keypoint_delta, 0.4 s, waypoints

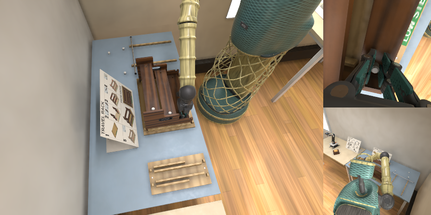R 130 990 519, 0 100 0, 99 0 17, 16. Base. Camera 1059, 0 87 49, 100 0 0

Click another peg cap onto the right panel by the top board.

R500498500486501497512501502 B500500500
